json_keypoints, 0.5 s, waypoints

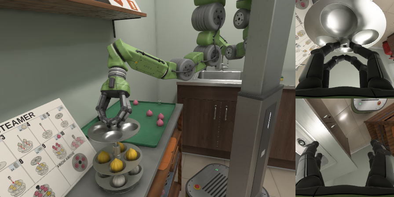R 410 -341 212, 0 0 -100, 0 100 0, 126, tips 18 -74 147, 18 74 147, -18 74 147, -18 -74 147. L 33 761 234, -40 45 -80, -74 -67 0, 17, tips 19 16 145, 18 -17 146, -18 -5 142, -18 5 142. Base. Camera -441 983 490, 74 -58 -33, -63 -78 -5
{"right": {"points": [409.7, -341.4, 331.9, 409.6, -414.5, 212.0, 409.6, -268.4, 211.9], "thumb": [18.4, -73.9, 146.7], "index": [18.4, 73.7, 146.7], "middle": [-18.4, 73.7, 146.7], "ring": [-18.4, -73.7, 146.7]}, "left": {"points": [81.5, 707.1, 329.5, 19.2, 748.1, 233.6, 46.7, 773.0, 233.6], "thumb": [18.9, 16.4, 145.5], "index": [18.4, -16.8, 145.6], "middle": [-18.4, -5.2, 141.8], "ring": [-18.4, 5.2, 142.0]}, "base": [0.0, 0.0, 0.000]}

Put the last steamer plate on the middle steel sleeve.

{"right": {"points": [409.8, -341.6, 331.8, 409.7, -414.6, 211.8, 409.7, -268.5, 211.8], "ring": [-18.4, -73.6, 146.7]}, "left": {"points": [82.0, 707.5, 281.5, 24.6, 752.8, 185.7, 41.2, 768.2, 185.7], "thumb": [18.8, -4.9, 135.6], "index": [18.4, 13.4, 130.6], "middle": [-18.4, 12.5, 132.1], "ring": [-18.4, -12.6, 132.4]}}
